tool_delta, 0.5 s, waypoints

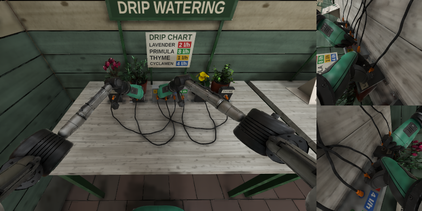R 48 476 569, 19 81 55, -98 20 5, 1, tips 17 35 124, 16 59 125, 7 45 63, -10 43 56, -22 42 51. L -133 476 568, -16 77 61, -98 -19 -2, 1, tips 16 -36 124, 16 -59 125, 7 -45 63, -10 -43 57, -22 -42 52. Base. Head 0 40. Camera 539, 0 69 72, 100 0 0

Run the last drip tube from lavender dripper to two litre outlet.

R497499504500500500499t499513496i502487496m500500500r500500500l500500500 L496501504500500500499t500488496i502513496m500500500r500500500l500500500 B500500500
